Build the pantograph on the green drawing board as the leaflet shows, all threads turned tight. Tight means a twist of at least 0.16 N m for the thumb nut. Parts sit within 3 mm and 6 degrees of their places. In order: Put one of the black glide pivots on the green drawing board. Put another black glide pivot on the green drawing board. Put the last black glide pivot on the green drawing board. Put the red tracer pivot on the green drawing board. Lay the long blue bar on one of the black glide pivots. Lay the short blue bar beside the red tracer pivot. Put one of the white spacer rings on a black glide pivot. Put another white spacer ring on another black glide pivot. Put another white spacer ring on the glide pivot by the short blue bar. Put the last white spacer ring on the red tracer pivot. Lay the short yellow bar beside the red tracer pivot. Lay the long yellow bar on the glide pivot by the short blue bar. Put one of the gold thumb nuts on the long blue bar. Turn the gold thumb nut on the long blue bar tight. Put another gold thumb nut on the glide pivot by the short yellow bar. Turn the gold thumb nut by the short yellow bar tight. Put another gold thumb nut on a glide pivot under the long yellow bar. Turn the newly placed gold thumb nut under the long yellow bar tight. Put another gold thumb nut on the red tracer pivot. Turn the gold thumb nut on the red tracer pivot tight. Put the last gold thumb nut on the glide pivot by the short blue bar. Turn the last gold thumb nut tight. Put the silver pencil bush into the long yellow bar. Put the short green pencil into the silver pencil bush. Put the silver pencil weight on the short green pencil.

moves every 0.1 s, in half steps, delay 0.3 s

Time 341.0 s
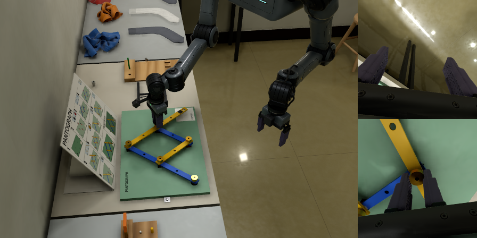C543 R477792559500600500454500589023e529721625 L588766514500600500565500424094e643717586

R500502500500498500511
hold
hold
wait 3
R500500500500476500500
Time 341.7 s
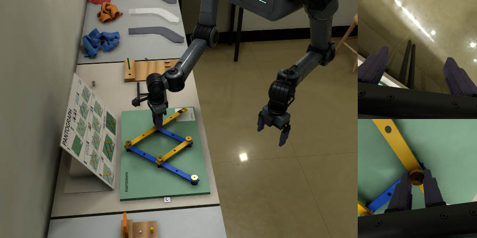C543 R477792559500600500458500591026e529720624 L588766514500600500565500424094e643717586

R498500500500434500500e499502506
R498500500500406500500
R498500498500398500500
R498500500500396500500
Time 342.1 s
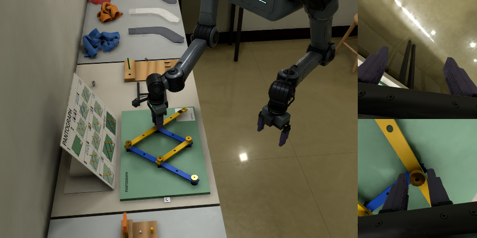C543 R477792559500600500451500587034e529721625 L588766514500600500565500424094e643717586

R498500500500398500500
R498500498498398500500
R500500498498398498500
R500500500500398498500
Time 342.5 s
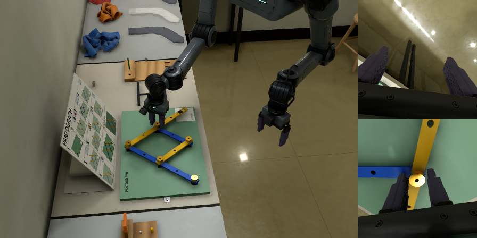C543 R477792559500600501404500528034e528722629 L588766514500600500565500424094e643717586

R500500500500398500500
R500500500500398500500
R502500500500398500500
R500500500500398498500
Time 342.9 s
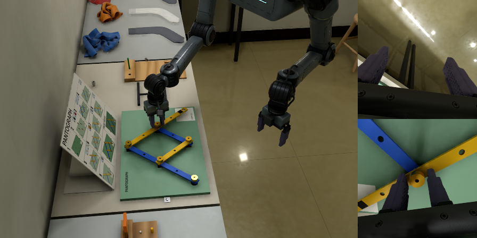C543 R477792559500600500413500451034e526723633 L588766514500600500565500424094e643717586

R498500500500398498500
R500500498500398500500
R500502500500398500500e474494499
R500502500500398498500
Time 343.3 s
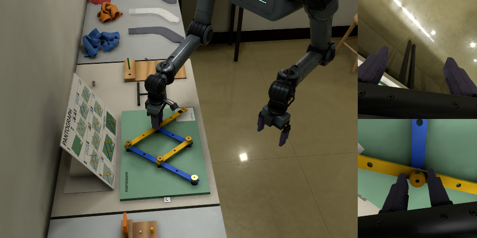C543 R477792559500600500475500403034e524723635 L588766514500600500565500424094e643717586

R498500500500398498500
R500500500500398500500
R500500500500400500500
R500500498500398498500
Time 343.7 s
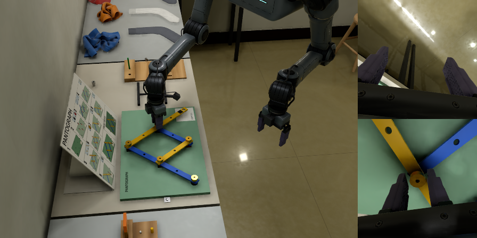C543 R477792559500600500552500415034e519722635 L588766514500600500565500424094e643717586

R500500498500398498500e452482490
R500500500500398500500
R498500502500398500500
R500500500502398500500
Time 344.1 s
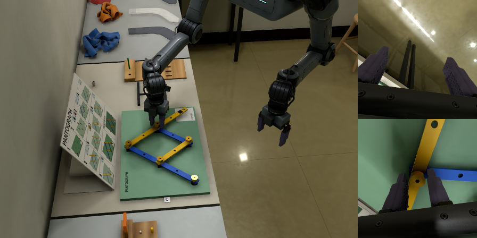C543 R477792559500600500598500478034e511720634 L588766514500600500565500424094e643717586

R500500498502398500500
R500500498500398498500
R500500502500398498500
R500500502500398500500
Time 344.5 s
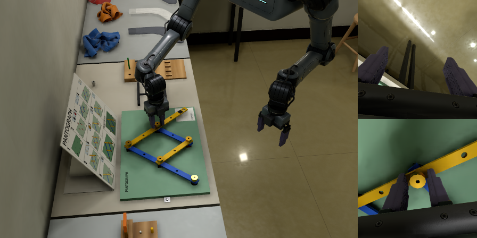C543 R477792559499600500584500555034e500715633 L588766514500600500565500424094e643717586

R500500500500398500500
R500500498500398500500
R500500498500398498500
R500500500500398498500
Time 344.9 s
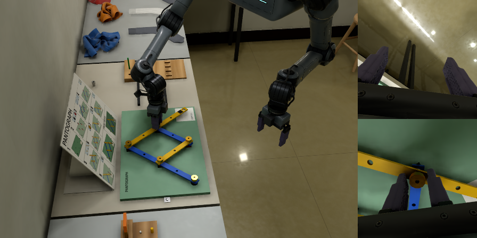C543 R477793559500600500519500598034e490709632 L588766514500600500565500424094e643717586

R500498500500398500500
R500498500500420500500
R500500500500464500500
R500500500500492500500
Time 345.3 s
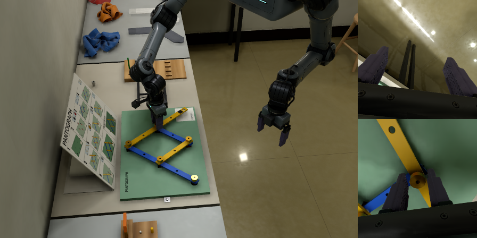C543 R477793559500600500443500582034e483703630 L588766514500600500565500424094e643717586

hold
hold
R500500500500500500466
hold
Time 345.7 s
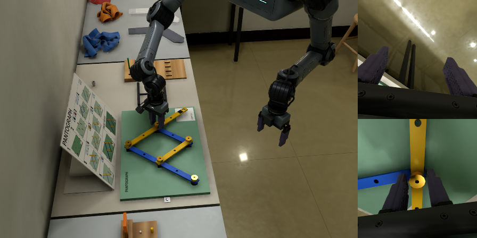C543 R477792559500600500418500557034e481701629 L588766514500600500565500424094e643717586

hold
hold
hold
hold
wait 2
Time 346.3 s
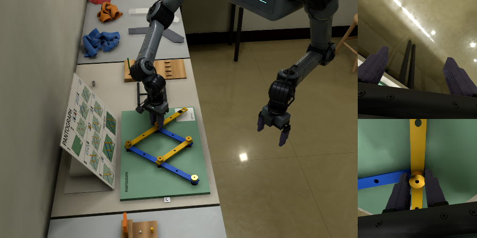C543 R477792559500600500417500556025e481701629 L588766514500600500565500424094e643717586

R500500500500524500500
R500500500500568500500
R500500500500596500500
R500500500500602500500
R500500500500602500500
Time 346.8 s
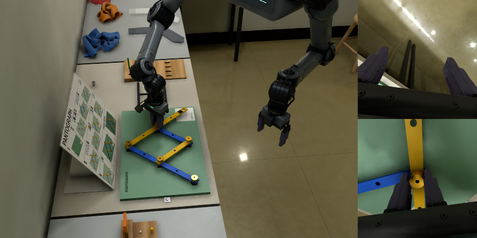C543 R477792559500600500427500568024e481701629 L588766514500600500565500424094e643717586

R500500498500602500500e533528508
R500502498500602500500
R500502498498604500500
R500500498498604500500
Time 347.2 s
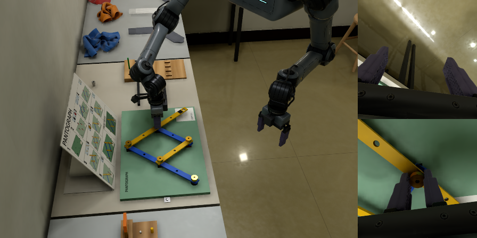C543 R477792559500600500497500600024e486706631 L588766514500600500565500424094e643717586

R500500498500602500500
R500500498500602500500
R500500498500604502500
R500502498498604502500
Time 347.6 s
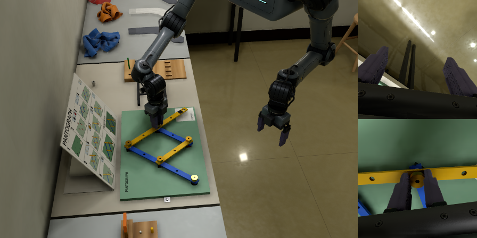C543 R477792559501600500570499571024e494712632 L588766514500600500565500424094e643717586

R500502498498602500500
R498502498498602500500
R500502498500602500500
R500502500500602502500
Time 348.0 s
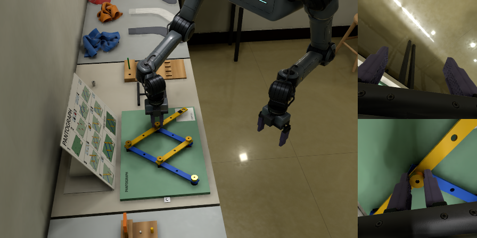C543 R477793559500600500600500499024e504717633 L588766514500600500565500424094e643717586

R500502500500602502500
R500502500500602500500
R500502500500602500500
R500502500500602502500
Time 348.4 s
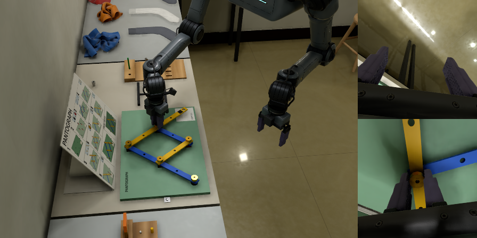C543 R477793559500600500569500428024e514720634 L588766514500600500565500424094e643717586

R500502500500602502500
R500502500500602500500
R500502500500602500500
R500502500500602502500
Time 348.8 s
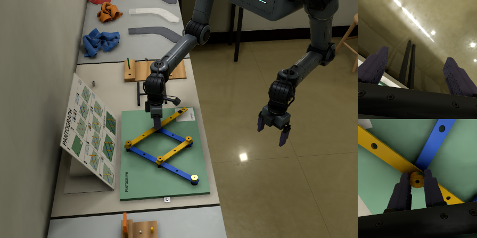C543 R477793559500600500496500400024e521722635 L588766514500600500565500424094e643717586

R500502500500602502500
R500502500500602500500
R500502500500602500500
R500502500500602500500
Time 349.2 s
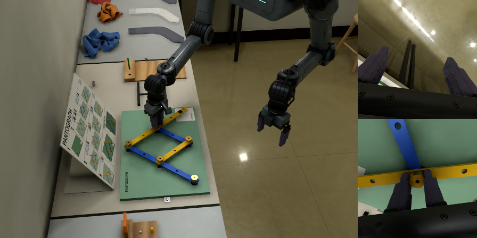C543 R477793559500600500426500433024e525723634 L588766514500600500565500424094e643717586

R500502500500602500500e506496483
R500502500500602500500
R500502500500602500500
R500502500502602500500
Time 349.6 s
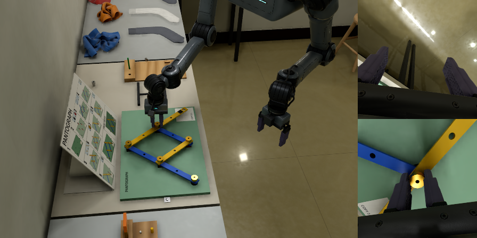C543 R477793559500600500400500507024e528722631 L588766514500600500565500424094e643717586

R500502500502602500500e504494479
R500502500500578502500e502498496
R500502500500536502500
hold
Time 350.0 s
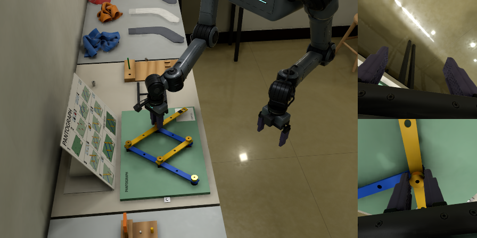C543 R477793559501600500436500576024e529721625 L588766514500600500565500424094e643717586

hold
hold
hold
R500502500500498500510
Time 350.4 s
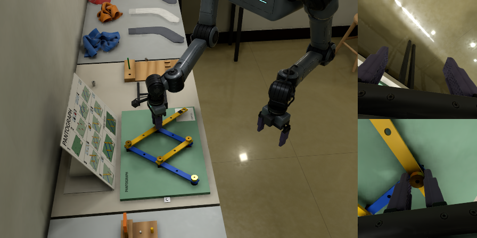C543 R477793559500600500458500591024e529720624 L588766514500600500565500424094e643717586

hold
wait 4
R498500498500474500500
R498500498500430500500e499504508
R500500500498400500500
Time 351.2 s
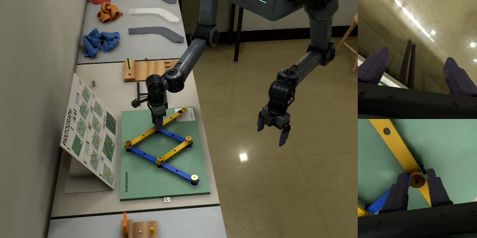C543 R477793559500600501458500591034e529720624 L588766514500600500565500424094e643717586

R502498500498392500500
R500500502500392500500
R498500500500392500500
R500500498500394500500
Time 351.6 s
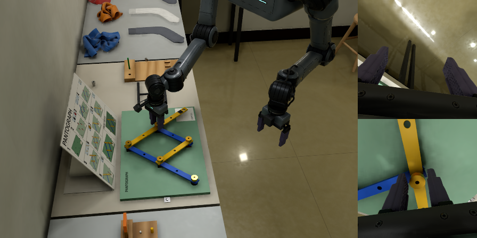C543 R477793559500600500422500562034e529721626 L588766514500600500565500424094e643717586

R500500500500394500500
R500500500500392498500
R500500500500392498500
R500498498500392500500
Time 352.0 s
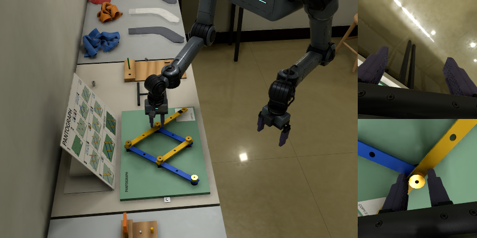C543 R477793559499600500401499483034e527723632 L588766514500600500565500424094e643717586

R498500500500394500500
R498500500500394498500
R500500500500394498500e478496501
R500500500500394498500
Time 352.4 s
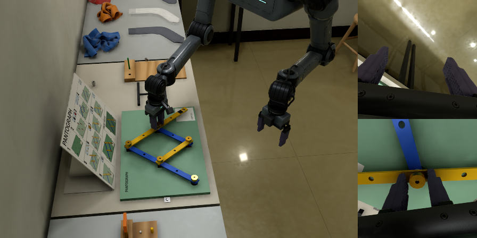C543 R477793559499600500447500415034e524723635 L588766514500600500565500424094e643717586

R498500500500392500500
R502500500500392500500
R502500500500394498500
R500500500500394498500e459486491
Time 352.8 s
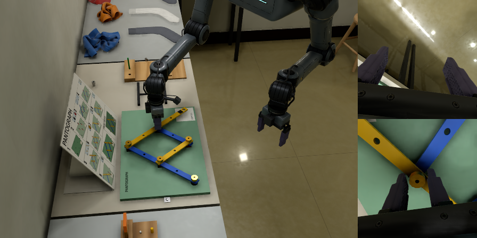C543 R477793559500600500527500404034e519722635 L588766514500600500565500424094e643717586

R498498498500394500500
R498500500500394500500
R500500500502394498500
R500500500502394500500
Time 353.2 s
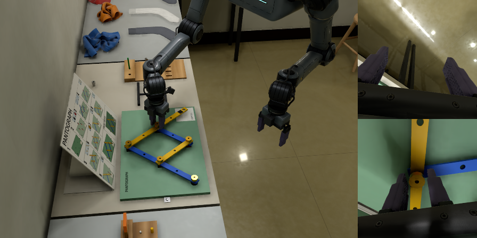C543 R477793559500600500590500456034e512720634 L588766514500600500565500424094e643717586

R500500500500392500500
R500500502500392498500
R500500500500394498500
R500498498500394500500
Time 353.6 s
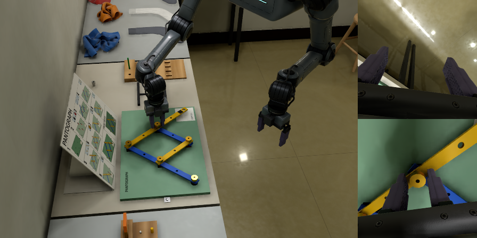C543 R477793558499600500593501537034e500715633 L588766514500600500565500424094e643717586

R500498500500392500500
R500500500500392500500
R500500500500394500500
R500500500500418500500
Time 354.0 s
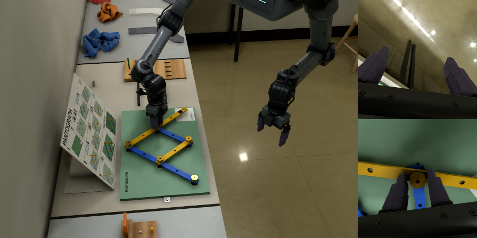C543 R477793559500600500535500594034e490709632 L588766514500600500565500424094e643717586

R500500500500462500500
hold
hold
hold
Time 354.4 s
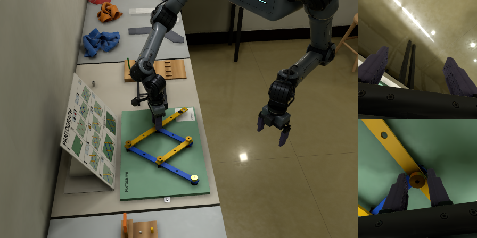C543 R477793559500600500461500592034e484704631 L588766514500600500565500424094e643717586

R500500500500500500465
hold
hold
hold
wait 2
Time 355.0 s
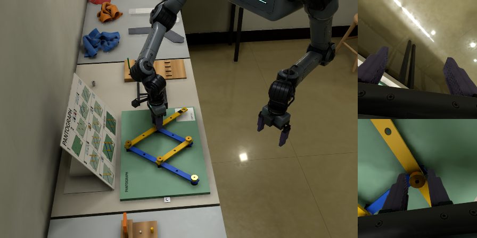C543 R477793559500600500457500590034e483704631 L588766514500600500565500424094e643717586

hold
hold
R500500500500526500500
R500500500500570500500
R500500500500598500500
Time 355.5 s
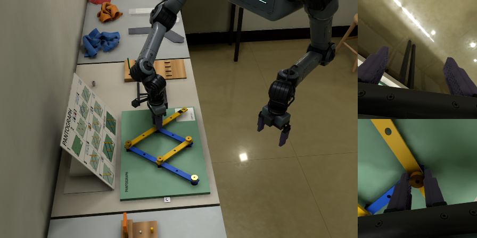C543 R477793559500600500457500590024e483704631 L588766514500600500565500424094e643717586

R500500498500606500500
R500500498500608500500
R500500498500608500500
R500500500498608500500
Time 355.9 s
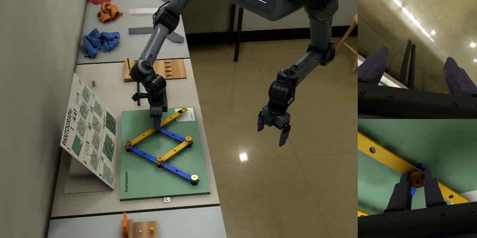C543 R477793559500600500512500599024e487706631 L588766514500600500565500424094e643717586

R500500498498608500500
R500500498498606500500
R500500498500606500500
R500500498500608500500
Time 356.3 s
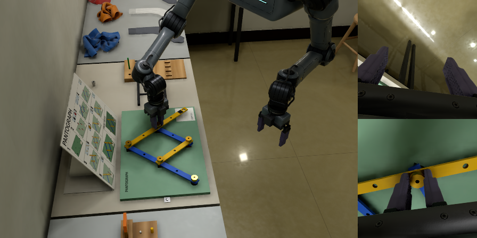C543 R477793559500600500582500557024e494712632 L588766514500600500565500424094e643717586

R500500498498608500500
R500500498498608500500
R500500498500606500500
R500500498500606500500
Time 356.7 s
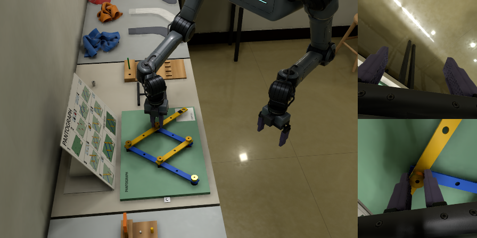C543 R477793559500600501597500477024e505717632 L588766514500600500565500424094e643717586

R500500500498608502500
R500500500498608502500
R498500500500606500500
R498500498500606500500
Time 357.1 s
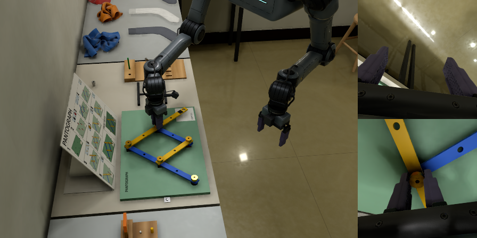C543 R477793559501600500548500412024e515721634 L588766514500600500565500424094e643717586

R500500500500608502500
R500500500500606502500
R498502500500606500500
R498502500500606500500
